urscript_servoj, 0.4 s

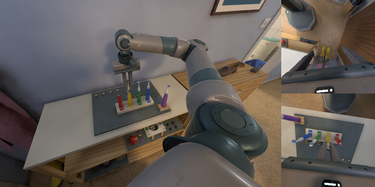R joints 87 62 -75 121 -85 101 -96, 499 -333 186, 0 0 -100, 41 91 0, 15. L joints -17 118 17 113 115 -78 29, 471 479 257, 0 0 -100, 0 100 0, 128. Torso joints 705. Base. Head -44 44. Camera 113 -57 593, 51 -50 -70, -70 -72 0
servoj([1.5222, 1.0786, -1.3101, 2.1165, -1.4821, 1.7639, -1.6798]) # right
rq_move(225) # right
servoj([-0.2929, 2.0660, 0.2925, 1.9693, 1.9993, -1.3604, 0.4990]) # left
rq_move(0) # left
set_torso([0.705])
set_base([0.000, 0.000, 0.0000])
set_head([-0.7696, 0.7690])

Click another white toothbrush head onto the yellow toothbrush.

servoj([1.5148, 1.0804, -1.3125, 2.1174, -1.4893, 1.7572, -1.6817]) # right
rq_move(255) # right
set_base([0.000, 0.000, 0.0005])
